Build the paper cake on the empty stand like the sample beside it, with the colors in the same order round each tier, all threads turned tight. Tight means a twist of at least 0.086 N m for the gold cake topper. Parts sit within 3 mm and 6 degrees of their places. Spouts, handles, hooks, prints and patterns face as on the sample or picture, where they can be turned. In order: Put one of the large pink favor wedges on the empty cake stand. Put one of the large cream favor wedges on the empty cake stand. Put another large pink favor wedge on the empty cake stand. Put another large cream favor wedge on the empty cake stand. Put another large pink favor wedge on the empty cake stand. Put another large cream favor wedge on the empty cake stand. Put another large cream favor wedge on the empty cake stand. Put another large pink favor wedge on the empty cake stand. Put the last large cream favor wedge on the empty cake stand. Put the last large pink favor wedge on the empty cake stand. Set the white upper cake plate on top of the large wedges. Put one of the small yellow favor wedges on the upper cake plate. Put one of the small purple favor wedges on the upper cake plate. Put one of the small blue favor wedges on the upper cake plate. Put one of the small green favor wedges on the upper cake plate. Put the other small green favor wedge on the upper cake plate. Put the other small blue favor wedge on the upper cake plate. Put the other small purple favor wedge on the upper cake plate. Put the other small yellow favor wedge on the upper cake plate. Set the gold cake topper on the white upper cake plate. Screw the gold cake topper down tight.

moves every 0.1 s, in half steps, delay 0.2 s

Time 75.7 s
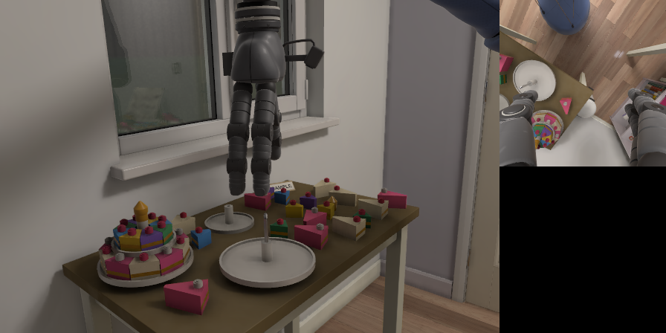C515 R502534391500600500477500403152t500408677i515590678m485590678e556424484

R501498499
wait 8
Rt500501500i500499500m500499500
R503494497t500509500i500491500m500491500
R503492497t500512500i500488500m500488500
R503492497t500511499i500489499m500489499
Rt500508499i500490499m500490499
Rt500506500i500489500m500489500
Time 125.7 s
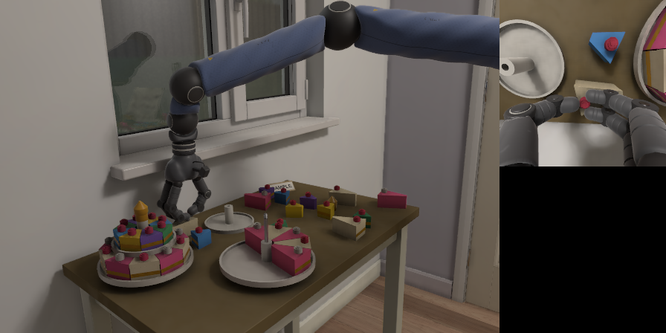C515 R453599507496600503431499427008t500483658i515514660m485514660e560478527

Rt500499500i500503500
Rm500501500
Rt500499501m500501500
R500492497
R500486497
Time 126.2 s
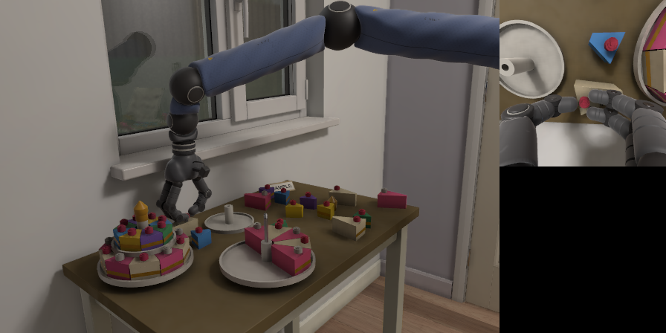C515 R453599507496600503431499427015t500481658i515518660m485518660e560478527

R503482497t500499500i500502500m500502500
R503478497500502500500
R501478499499508499500t500499500
R501482499497516497500e488508481
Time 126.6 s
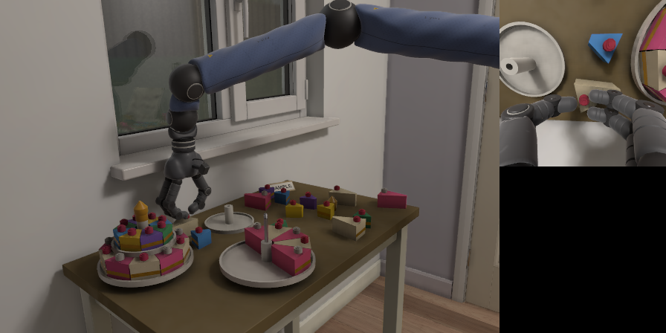C515 R453597507496600503431499428017t500480658i515519660m485519660e560477527

R503488497496518496500e487512480
R503486497496518496500e488512481
R503488497496514496500
R501494499499506499500
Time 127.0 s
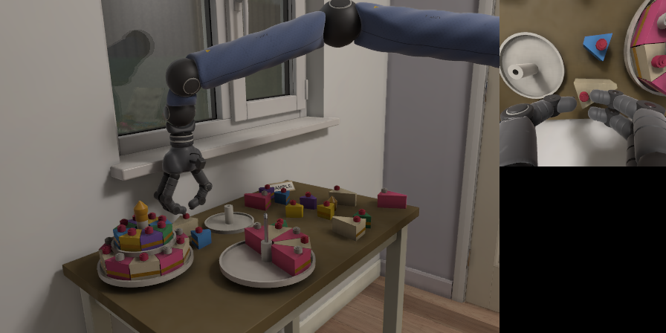C515 R453594507498600501424499435018t500479658i515520660m485520660e560476525

hold
hold
hold
hold
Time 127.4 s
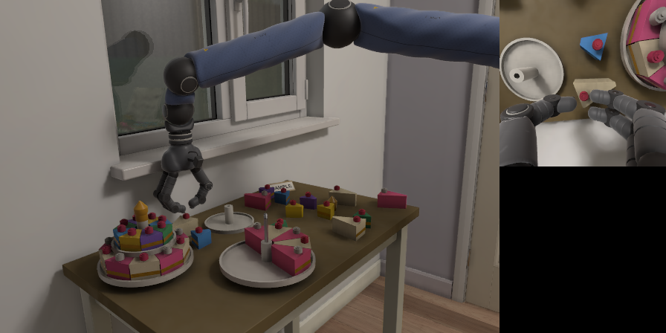C515 R453593507499600499421499439018t500479658i515520660m485520660e559477525

R503504497
R504512496
R504522496
R503524497t500505500i500496500m500496500
R501520499i500495500
R501510499t500505500i500495500m500495500
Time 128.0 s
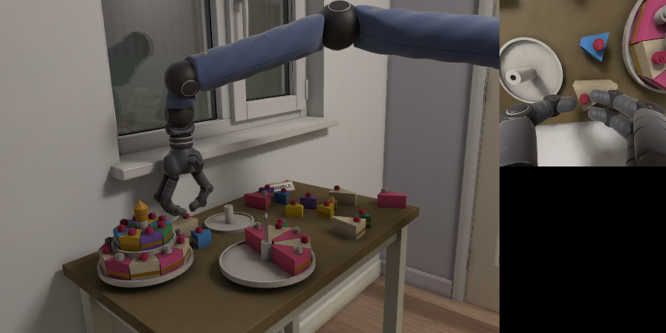C515 R453597507499600499421499439018t500479658i515520660m485520660e559479525

R503502497t500503500i500495500m500495500
Rt500503500i500495500m500495500
Rt500498500i500495500m500501500
Rt500500499i500500499m500500499
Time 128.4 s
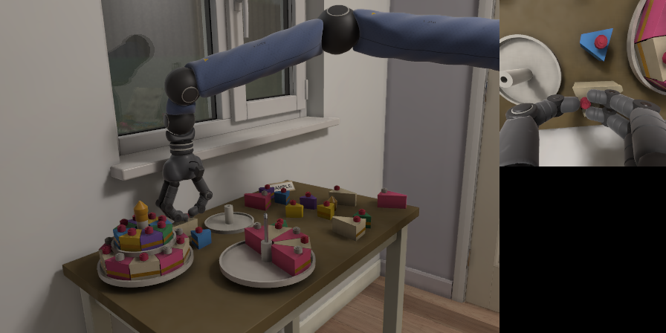C515 R453599507499600500421499439007t500485659i515514660m485514660e559480525

R501498499t500502498i500499499m500498499
Ri500500499
Rt500503499i500498499m500497499
Rt500503499
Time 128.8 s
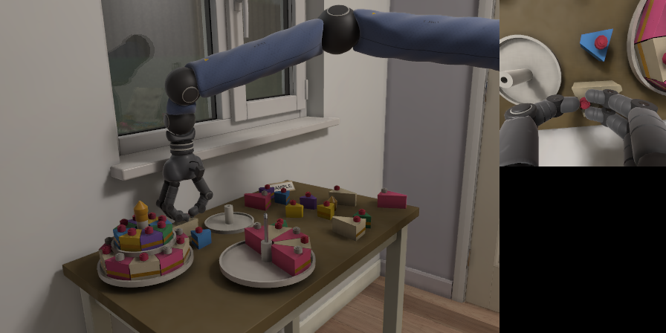C515 R453599507499600500421499439007t500484658i515513660m485514660e559481525

hold
R503488497
R503476497
R506460495500498500500
R510452488500492500500
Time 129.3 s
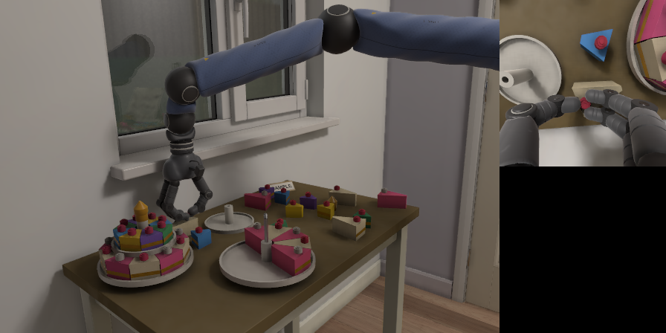C515 R453598507499600500421499439006t500485658i515513660m485513660e559480525

R518450481500482500500
R522454474500472500500e505464493
R528460469500466500500e506462495
R530466464500462500500
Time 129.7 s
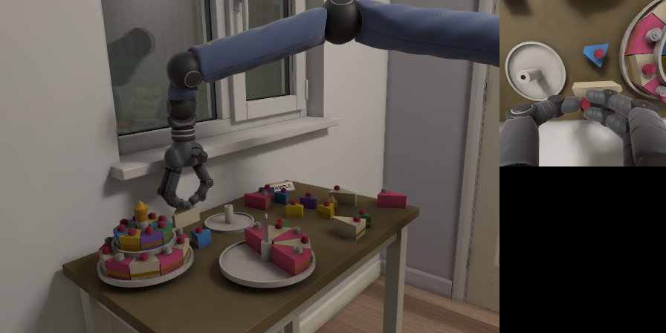C515 R455589504499600499427499432006t500485658i515513660m485513660e561474527

R533472462500460500500
R534478460501462499500t500503499i500497499m500497499
R536480459500462497500
R536484456499462499500
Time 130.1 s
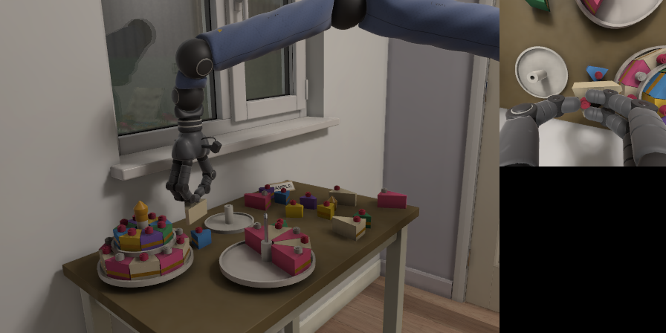C515 R461583497499600499449499414006t500485658i515513660m485513660e564465528

R536486456500460500500e507476496
R536488456500460500500e506474492
R537488455499462499500
R537490458499462499500t500502499i500498499
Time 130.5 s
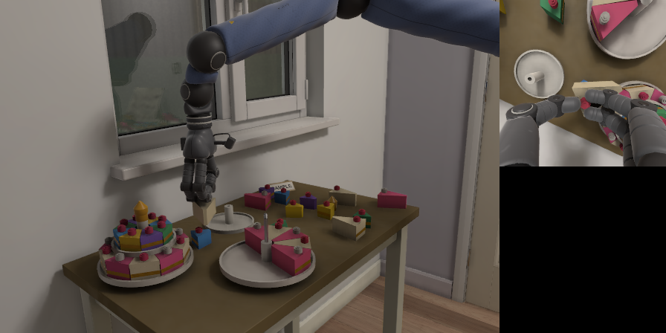C515 R468580488499600500476499403005t500485658i515512660m485513660e566459528

R537492458500462500500
R537494458500462500500
R536494456499462499500
R537496455499460499500e502482485
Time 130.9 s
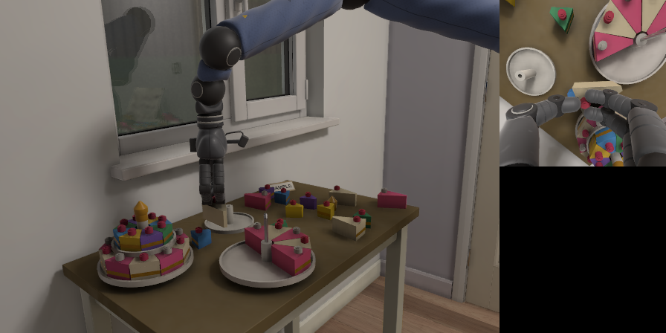C515 R476579479500600499504500400005t500485658i515513660m485513660e568453527

R536500456500462500500
R533504459500464500500t500503499
R525508471500472500500t500502499
R515512484499482499500e491520502
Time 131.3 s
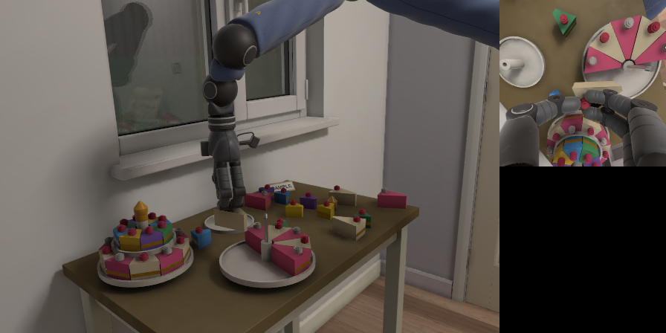C515 R483579470500600499532499405005t500485658i515513660m485513660e569448525

R506506492499492499500e491530511
R503502497e491528511
R501498499e494518505
R502498496500500500500e496512501
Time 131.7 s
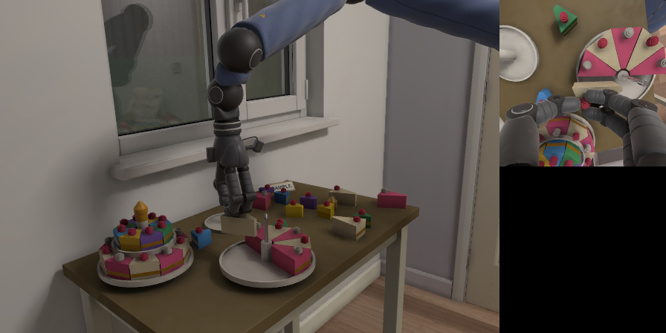C515 R486581467501600499543499410005t500485658i515512660m485513660e569451526

hold
R501496499
hold
hold
R501506499
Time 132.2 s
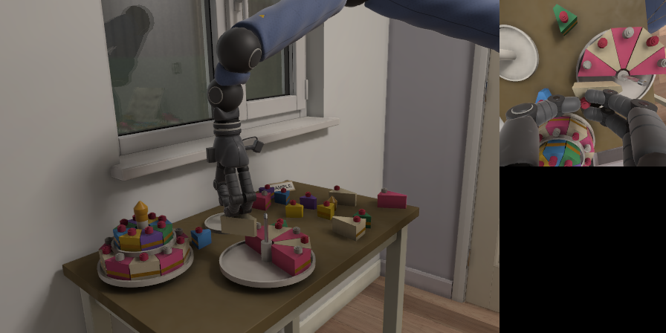C515 R486581467501600499543499410005t500485658i515512660m485513660e568452526

R504518499
R510534496
R513542493
R513538493
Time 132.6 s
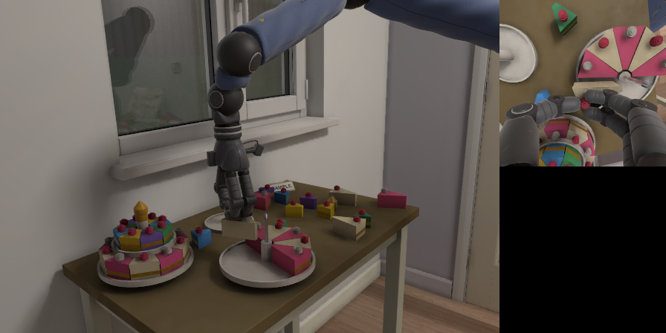C515 R486586467501600499543499410005t500485658i515512660m485513660e568454527

R510528493m500498499
R506516495t500501500i500499500m500499500
R503510497t500499500i500501500m500501500
R501504499t500498500i500502500m500502500
